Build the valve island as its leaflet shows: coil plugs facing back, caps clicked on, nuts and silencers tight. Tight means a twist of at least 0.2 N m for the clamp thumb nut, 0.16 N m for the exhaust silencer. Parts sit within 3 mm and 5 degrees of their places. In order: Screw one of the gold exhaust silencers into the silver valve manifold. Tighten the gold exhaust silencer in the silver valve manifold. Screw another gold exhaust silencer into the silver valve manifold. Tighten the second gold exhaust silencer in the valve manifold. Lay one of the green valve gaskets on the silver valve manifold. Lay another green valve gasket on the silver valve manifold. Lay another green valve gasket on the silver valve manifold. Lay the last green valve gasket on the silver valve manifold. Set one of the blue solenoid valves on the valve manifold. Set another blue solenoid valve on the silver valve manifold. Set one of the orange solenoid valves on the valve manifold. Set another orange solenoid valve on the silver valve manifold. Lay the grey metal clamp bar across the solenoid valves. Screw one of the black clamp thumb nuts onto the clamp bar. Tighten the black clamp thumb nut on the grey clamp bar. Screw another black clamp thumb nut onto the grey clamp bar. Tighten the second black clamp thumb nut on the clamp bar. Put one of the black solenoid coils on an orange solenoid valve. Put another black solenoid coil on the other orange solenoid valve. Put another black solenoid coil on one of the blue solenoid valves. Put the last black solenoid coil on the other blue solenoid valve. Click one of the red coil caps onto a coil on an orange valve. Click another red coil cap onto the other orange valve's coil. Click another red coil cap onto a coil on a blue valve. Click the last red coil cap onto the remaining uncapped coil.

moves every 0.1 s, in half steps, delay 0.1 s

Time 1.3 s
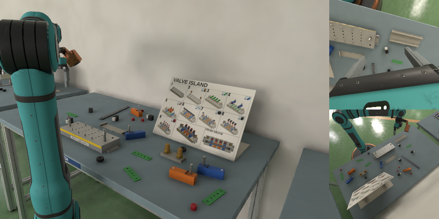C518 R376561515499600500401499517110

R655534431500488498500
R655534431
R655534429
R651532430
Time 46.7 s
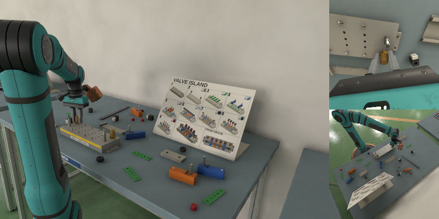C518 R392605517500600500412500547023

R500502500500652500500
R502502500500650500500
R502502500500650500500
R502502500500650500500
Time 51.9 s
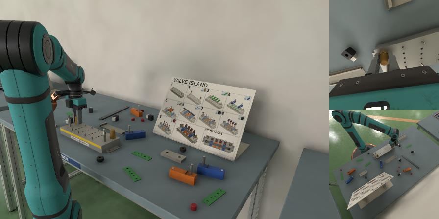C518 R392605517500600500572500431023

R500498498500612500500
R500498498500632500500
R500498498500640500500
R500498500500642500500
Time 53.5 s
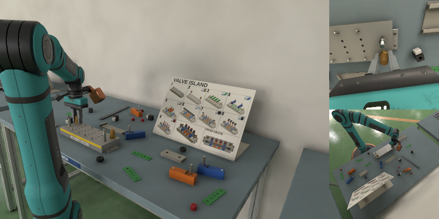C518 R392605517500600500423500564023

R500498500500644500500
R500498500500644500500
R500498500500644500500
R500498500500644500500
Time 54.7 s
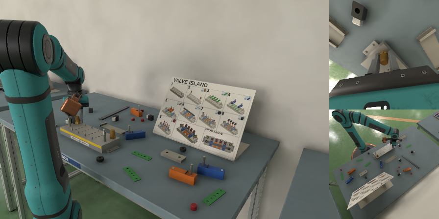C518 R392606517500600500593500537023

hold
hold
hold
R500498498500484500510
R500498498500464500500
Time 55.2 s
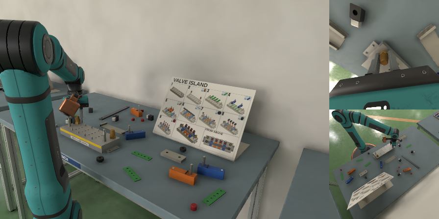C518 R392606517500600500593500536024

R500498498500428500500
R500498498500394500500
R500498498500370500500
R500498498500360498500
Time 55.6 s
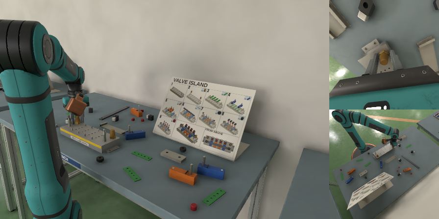C518 R392606517500600500571500570033

R500498500502358498500
R498498498502356498500
R498498498500356500500
R500498498500356500500
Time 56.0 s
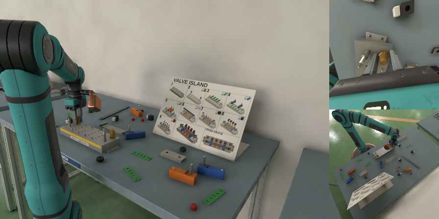C518 R392606517500600500500500600033

R500498498500356500500
R500498498502356500500
R500498498502356500500
R500498498502356500500
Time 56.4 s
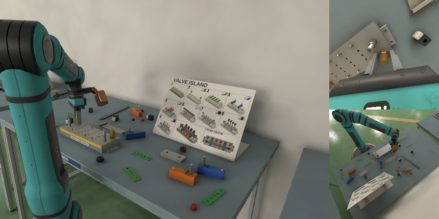C518 R392606517500600500428500569033

R500498498500356500500
R500498498500356500500
R500498498500356500500
R500498498502356500500
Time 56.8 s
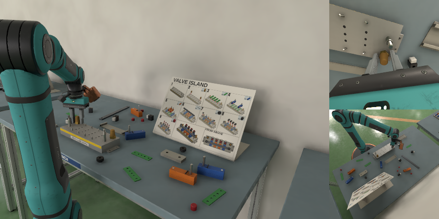C518 R392606517500600500400500496033

R500496498502356500500
R500496498500356500500
R500498498500356500500
R500498498500356500500
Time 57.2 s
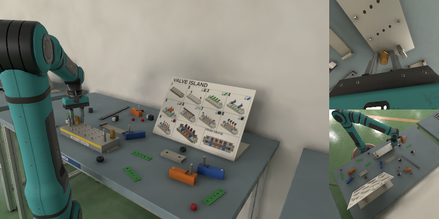C518 R392605517500600500433501426033

R500498498500356500500
R500498498500356500500
R500498498498356500500
R500498498498358500500
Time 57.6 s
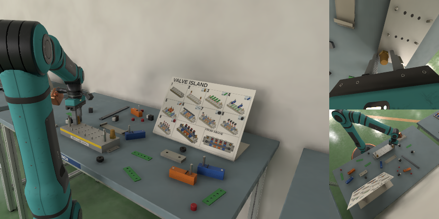C518 R392605517500600501507501400033

R500498500498370500500
R500498500500390500500
R500498500500426500500
R500498498500464500478
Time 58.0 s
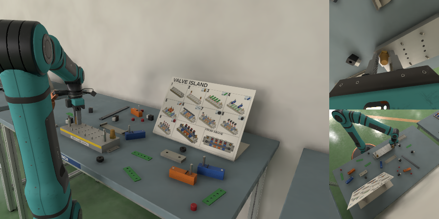C518 R392605517500600500570500429033

R500498498500506500500
R500498498500540500500
R498498498500580500500
R498498498500610500500
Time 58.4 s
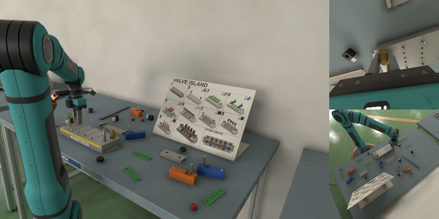C518 R392605517500600500569500427023

R498498498500632500500
R498498498500642500500
R498498498500644500500
R498498500500644500500
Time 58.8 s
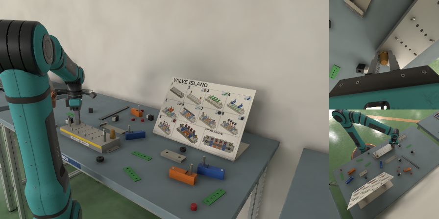C518 R392605517500600500504500400023

R498498500502644500500
R498498500502644500500
R498498500502644500500
R500498500502646500500
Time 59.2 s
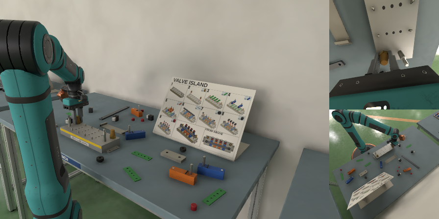C518 R392606517500600500432500427023

R500498500502646500500
R500498500502646500500
R500498500502644500500
R500498500502644500500
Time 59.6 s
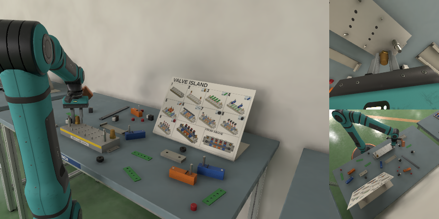C518 R392606517500600500400500499023

R500498500502644500500
R500498500502644500500
R500498500502644500500
R500498500502644500500
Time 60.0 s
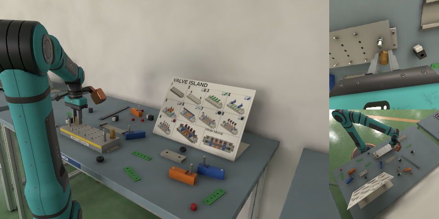C518 R392606517500600500429500571023

R500498500500646500500
R500498500500646500500
R500498500500646500500
R500498500500644500500
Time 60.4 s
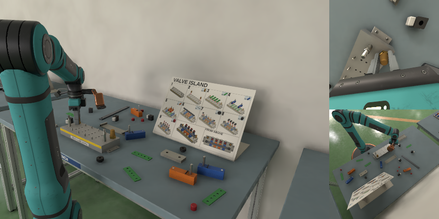C518 R392606517500600500502500600023

R500498498500644500500
R500498498500642500500
R500498498500626500500
R500498498500604500500
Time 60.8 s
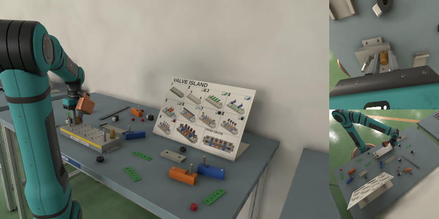C518 R392606517500600500573500568023

R500498498500568500500
hold
R500498498500514500500
hold
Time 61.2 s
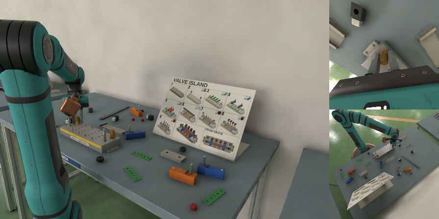C518 R392606517500600500593500536023

hold
hold
R500498498500484500510
R500498498500462500500
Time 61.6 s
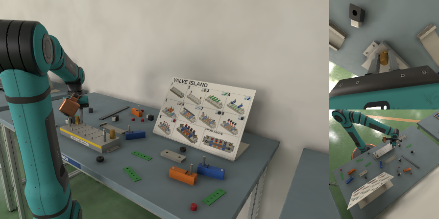C518 R392606517500600500593500537024

R500498498500424500500
R500498498500390498500
R500498498500366498500
R500498498500354498500
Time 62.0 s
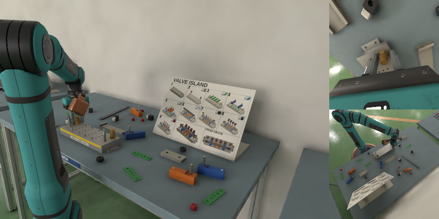C518 R392606517500600500563500577033

R500498498500350500500
R500498498500350500500
R500498498500350500500
R498498498502350500500
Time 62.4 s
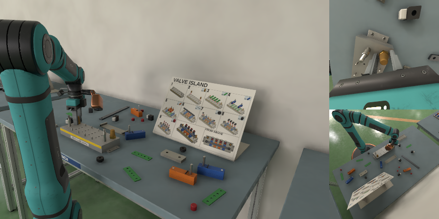C518 R392606517500600500485500599033

R498498498502350500500
R500498498502350500500
R500498498502350500500
R500498498500350500500
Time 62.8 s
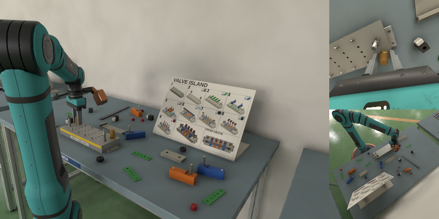C518 R392606517500600500417500555033

R500498498500350500500
R500498498500350500500
R500498498502350500500
R500498498502350500500
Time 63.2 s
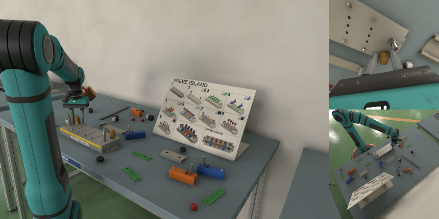C518 R392606517500600500403500475033

R500498498502352500500
R500498498500354500500
R500498498500366500500
R500498498500384500500
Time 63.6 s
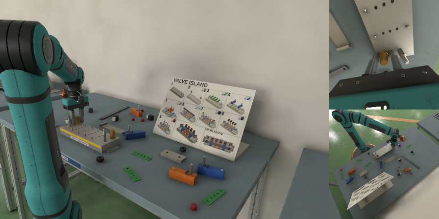C518 R392606517500600501452501412033

R500498498500422500500
R500498498500462500478
R500498498500502500500
R500498498500534500500
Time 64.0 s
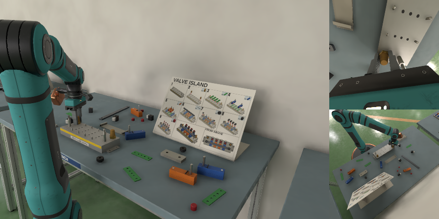C518 R392606517500600501482501402024

R500498498500570502500
R500498498500598502500
R500498498500616502500
R500498498500622500500
